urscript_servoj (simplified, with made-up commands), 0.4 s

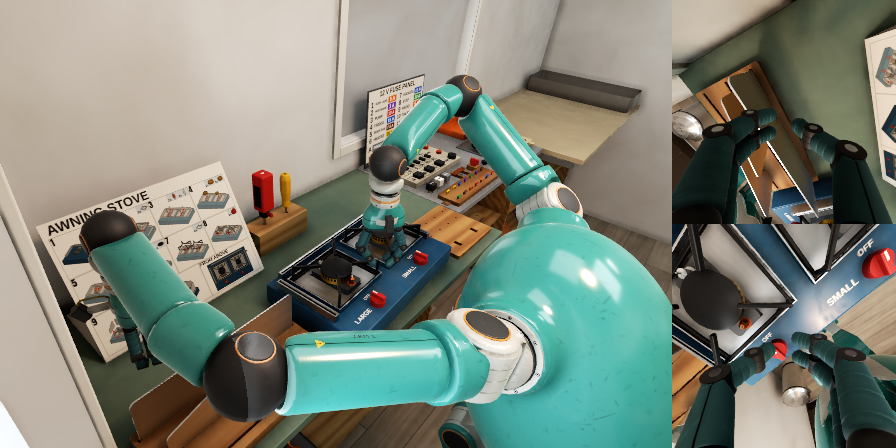R joints 152 50 -97 116 -57 74 43, 370 -14 151, -4 -1 -100, -69 -72 4, 17, tips 0 -18 145, 12 16 146, -12 16 146. L joints 122 86 -84 72 -75 99 -21, 560 444 152, -6 -2 -100, 82 -57 -4, 16, tips 0 17 145, 12 -16 146, -12 -16 147. Torso joints 346. Base. Camera 47 699 752, 44 -71 -55, -83 -56 5
right: servoj([2.6528, 0.8751, -1.6908, 2.0316, -0.9996, 1.2906, 0.7489])
right: rq_move(220)
right: set_thumb([0.000, -0.018, 0.145])
right: set_index([0.012, 0.016, 0.146])
right: set_middle([-0.012, 0.016, 0.146])
left: servoj([2.1347, 1.5019, -1.4713, 1.2490, -1.3059, 1.7287, -0.3723])
left: rq_move(223)
left: set_thumb([0.000, 0.017, 0.145])
left: set_index([0.012, -0.016, 0.146])
left: set_middle([-0.012, -0.016, 0.147])
set_torso([0.346])
set_base([0.000, 0.000, 0.0000])

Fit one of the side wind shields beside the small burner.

right: servoj([2.6960, 0.6240, -1.7069, 1.7206, -0.8886, 1.3073, 0.9833])
right: rq_move(219)
left: servoj([2.1343, 1.5028, -1.4709, 1.2493, -1.3051, 1.7284, -0.3727])
left: rq_move(222)
left: set_thumb([0.000, 0.016, 0.146])
